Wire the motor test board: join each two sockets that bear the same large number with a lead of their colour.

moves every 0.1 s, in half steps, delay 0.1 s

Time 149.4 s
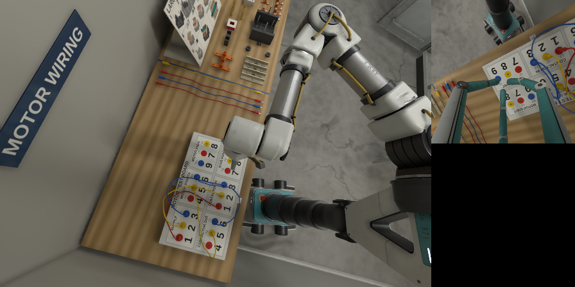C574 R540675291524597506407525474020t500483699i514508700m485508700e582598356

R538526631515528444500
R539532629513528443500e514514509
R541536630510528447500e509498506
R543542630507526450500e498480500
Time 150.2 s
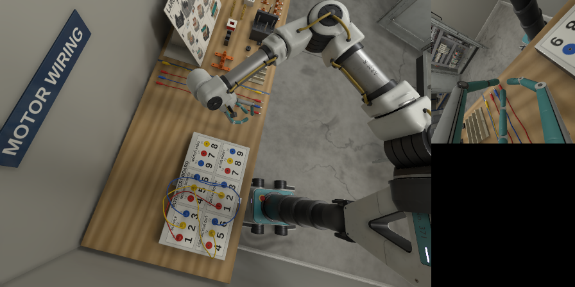C574 R560690338575566496434575502020t500483699i514508700m485508700e586600358

R546584561
R533570528
R521550507
R513528499
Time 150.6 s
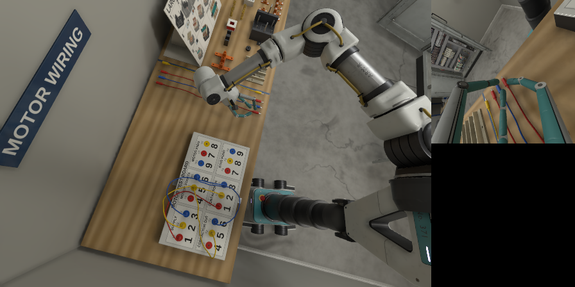C574 R565701344577564495436577503020t500483699i514508700m485508700e587605359

R507514495
hold
hold
hold
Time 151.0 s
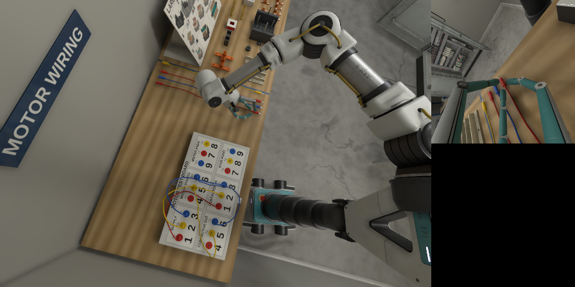C574 R566703344576564496436576503020t500483699i514508700m485508700e587606359

R504498499
R506502501
R511510507
R515516507
R517522508502498498500
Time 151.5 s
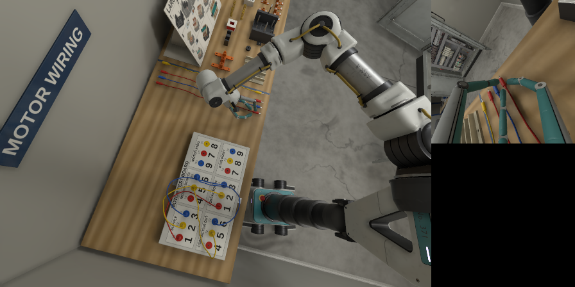C574 R567706345576565496436576503020t500483699i514508700m485508700e588607359

R517524506
R514520503
R510514500500500500500
hold
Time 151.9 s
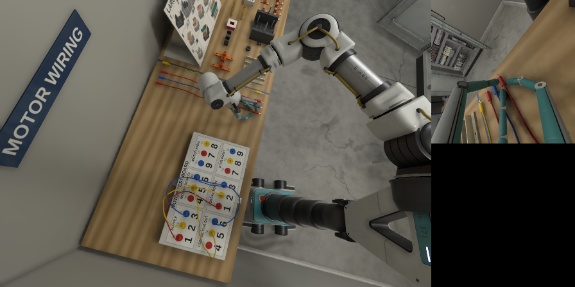C574 R569709346577564497436577503018t500483699i514506699m486506699e588608359

R505504497
Ri501504501
Rm500504501
Ri501505501m500505501
Rt500497500i487495497m514495497
Ri478491491m522491491
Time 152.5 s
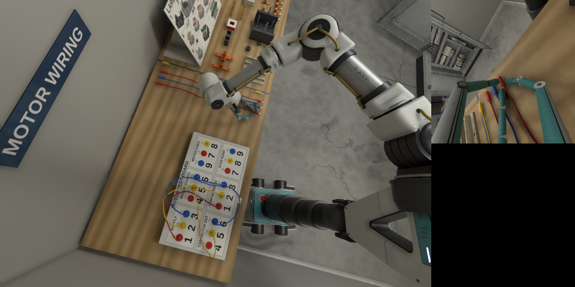C574 R569709346577564497436577503011t500482699i508503698m492504698e588609359

Ri481491492m518491492
Ri485496494m515497493
Ri486500496m515501495
Ri487501496
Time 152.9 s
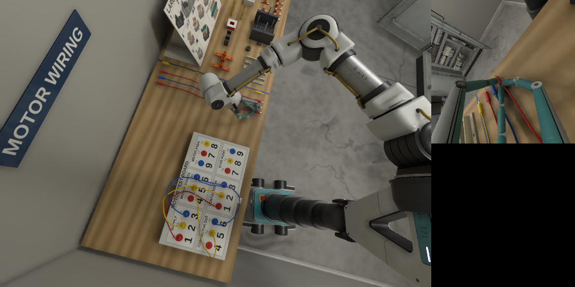C574 R569710346577564497436577503010t500480699i507500697m493500696e588609359

hold
hold
hold
hold
R501482496
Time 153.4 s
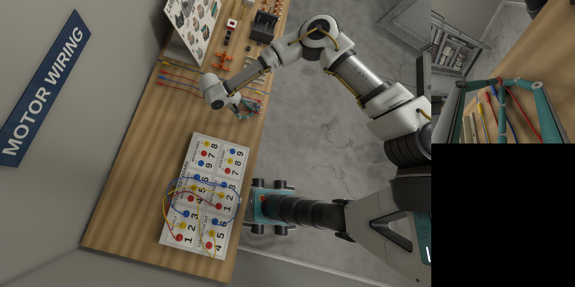C574 R569710346577564497436577503010t500480699i508501697m494501696e588609359

R499464494e507484506
R495432487500500502500e514470511
R490406479501502504500e519456515
R480380461501502513500
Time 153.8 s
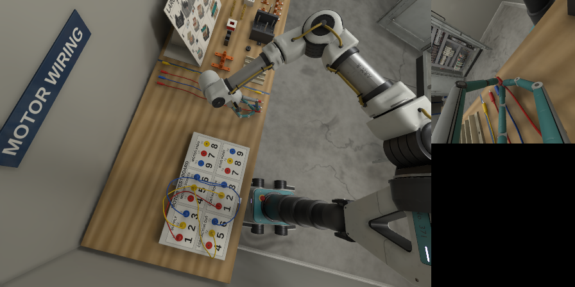C574 R568701344576565497435576503010t500480699i508501697m494501696e591604361

R468368442502506521500
R456372421500508535500
R449386407503512544500
R443404395504512554500
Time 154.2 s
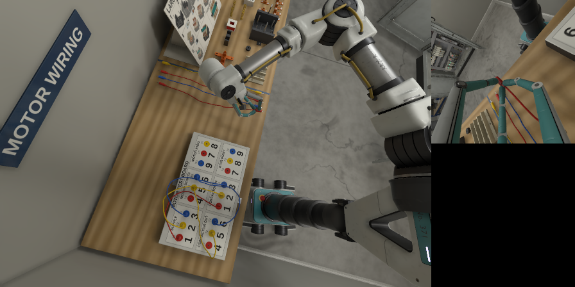C574 R560680333563578495423563507010t500480699i508501697m494501696e598595365

R441420389507514559500e530462511
R440434384508516563500
R438446382508516563500
R437456377508516563500
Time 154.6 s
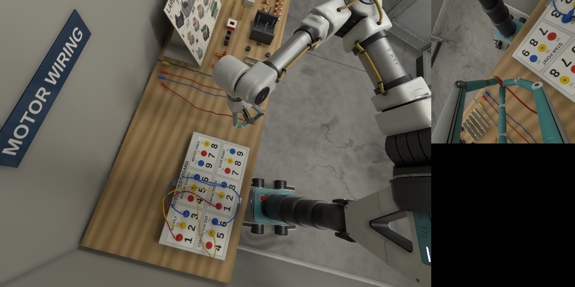C574 R546669311526597497405526518010t500480699i508501697m494501696e602589366

R436464375510514564500
R436470373512516564500
R436476373514516565500e441482469
R434482373515516563500
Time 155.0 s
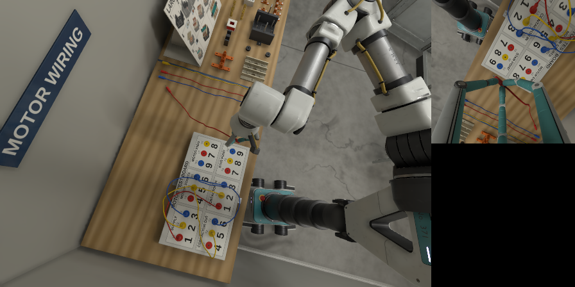C574 R533665293493600504404492527010t500480699i508501697m494501696e594586362

R434486371517514563500
R433490368519514562500
R431494368519514562500
R428498365518514557500e361514359
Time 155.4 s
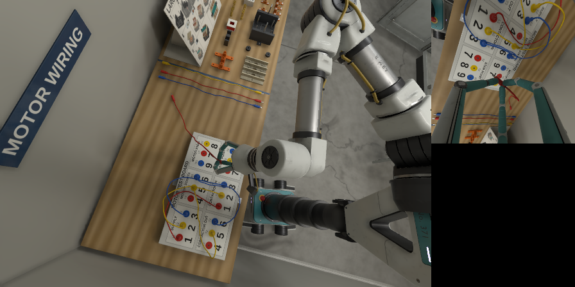C574 R518662272459590517416456531010t500480699i508501697m494501696e572585346

R424504362517512551500e371514344
R424516364514508540500e391518335
R428536373510506529500
R448572411506504518500
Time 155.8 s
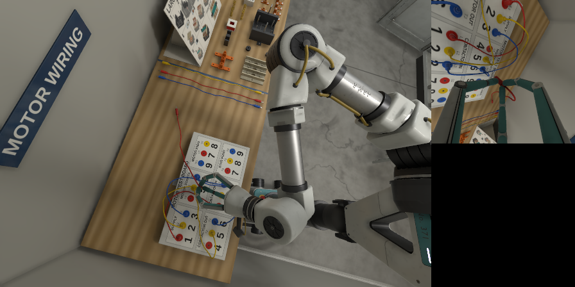C574 R503664250440575528432433531010t500480699i508501697m494501696e551588318

R474606453e471572438
R493612486e489570477
R500594500e496558489
R504566501e500540500
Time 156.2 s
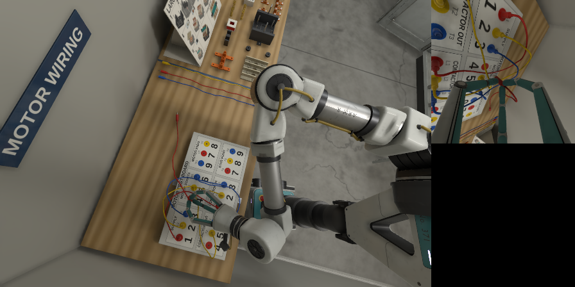C574 R499682244437572530435431530010t500480699i508501697m494501696e546600309

R504544499e500528498
R502524498e500516498
hold
hold
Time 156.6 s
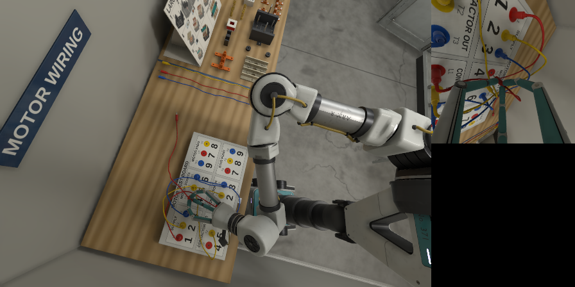C574 R499688244437572530435431530010t500480699i508501697m494501696e546603308

hold
hold
R503506497500500508500
R505514497501500515500
R507518495
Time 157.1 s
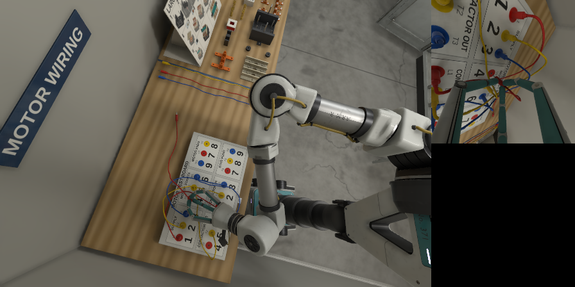C574 R499689244435570530437428530010t500481699i508501697m494501696e546605307

R505514497
R505512497
R503510497
R503506497
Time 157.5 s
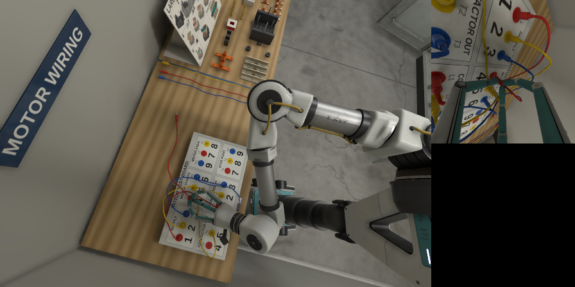C574 R500691244433568530439426530010t500481699i508501697m494501696e546607306

hold
R502502498
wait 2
R502506498498498489500
R502516498494496480500e507490524
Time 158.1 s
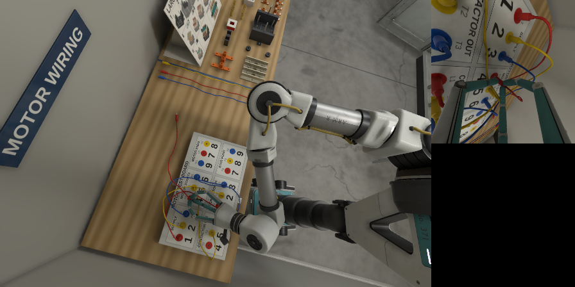C574 R500692244433568530439426530010t500481699i508502697m494502696e546608307

R506528499492496474500e508488528
R510538500492496474500e508496526
R512542501495498478500
R513542499i486492494m514492494
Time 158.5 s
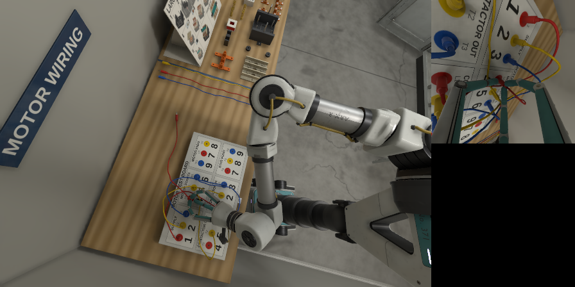C574 R501696243442578525429437532016t500481699i508510697m494510697e547606310

R512540501i486490494m514490494
R508534502i486488495
R497514503i489488496m512489496
R489494506
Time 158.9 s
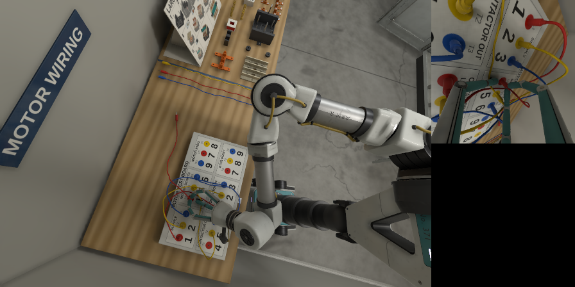C574 R502697243442578524429437532022t500481699i508515697m493515696e547607310

R485486505
R487484503
R494490501
Rm512497496
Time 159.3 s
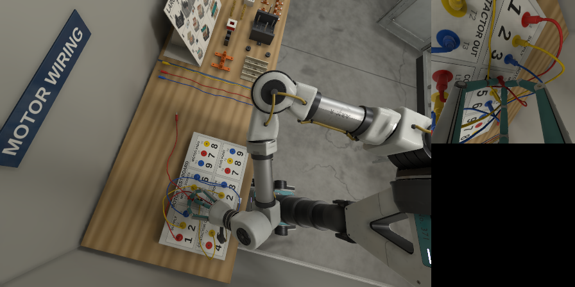C574 R500695244445580524427440532011t500481699i508504697m493505696e548605311

Ri489496496m512497496
R500496498i489496496m512496496
Ri489495496m512496496
Rt500502500i505505503m494504503
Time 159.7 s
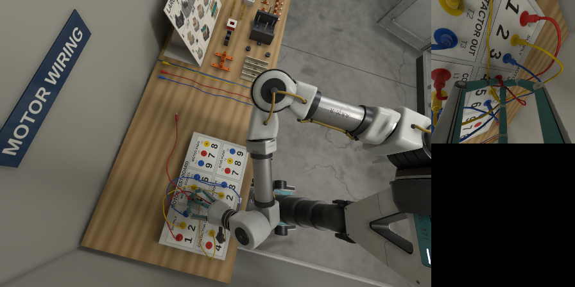C574 R500694244445580524427440532010t500481699i508502696m493502696e548605311

Ri502503502m497503502
Rt500506498i496500500m503500500
R502498498t500506498i493496498m507497498
R505494497t500502499i497499499m503499499
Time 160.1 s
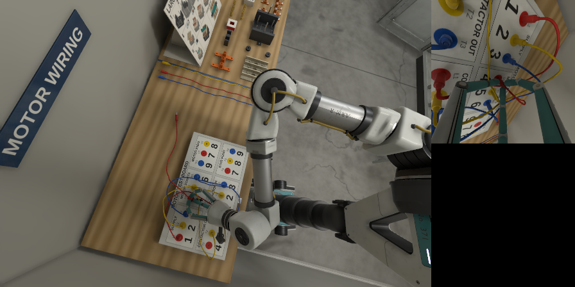C574 R500694244445580524427440532008t500486698i508504698m492504698e548605311

R513486495t500500501m503500500
R521472490m502500500e498482498
R534448485t500499501i498500500m501500500e498466500
R541422482t500498501i507504502m492505502
